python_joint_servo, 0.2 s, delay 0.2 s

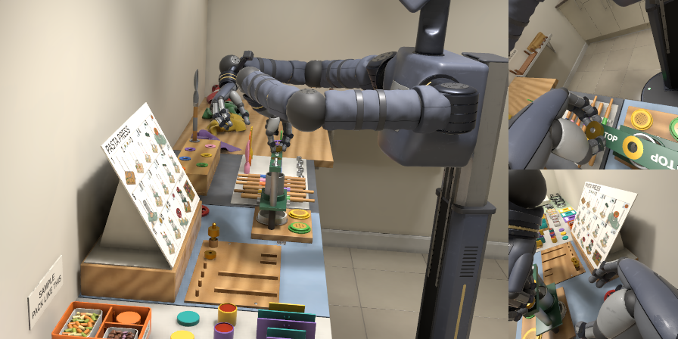R joints 64 65 -59 90 127 -69 -9, 502 -243 1057, -42 53 -73, 78 62 0, 62, tips 14 8 124, 24 85 125, 6 85 125, -10 40 66, -22 39 60. L joints 87 1 -88 77 122 -79 -71, 397 -133 1016, -1 0 -100, 81 58 0, 20, tips 16 -30 124, 24 -64 125, 5 -66 125, -10 -43 56, -22 -42 51. Torso joints 720. Base. Camera 718 1595 1521, -14 -94 -31, -99 13 6
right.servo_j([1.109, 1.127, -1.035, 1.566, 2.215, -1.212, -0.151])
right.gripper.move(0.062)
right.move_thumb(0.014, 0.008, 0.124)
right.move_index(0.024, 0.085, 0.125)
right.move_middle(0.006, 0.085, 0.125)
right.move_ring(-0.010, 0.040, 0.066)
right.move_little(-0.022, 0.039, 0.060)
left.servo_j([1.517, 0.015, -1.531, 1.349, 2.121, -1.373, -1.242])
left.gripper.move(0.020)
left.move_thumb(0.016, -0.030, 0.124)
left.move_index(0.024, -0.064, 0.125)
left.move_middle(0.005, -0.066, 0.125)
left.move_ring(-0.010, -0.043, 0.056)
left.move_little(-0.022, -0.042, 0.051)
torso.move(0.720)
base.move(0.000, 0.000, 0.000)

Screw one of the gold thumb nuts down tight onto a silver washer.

right.servo_j([1.108, 1.128, -1.035, 1.566, 2.215, -1.212, -0.153])
right.move_thumb(0.015, 0.007, 0.124)
right.move_little(-0.021, 0.040, 0.059)
left.servo_j([1.523, 0.009, -1.525, 1.341, 2.123, -1.379, -1.243])
left.gripper.move(0.022)
left.move_thumb(0.016, -0.029, 0.124)
left.move_index(0.023, -0.066, 0.125)
left.move_middle(0.005, -0.068, 0.126)
left.move_ring(-0.010, -0.042, 0.056)
left.move_little(-0.021, -0.041, 0.052)
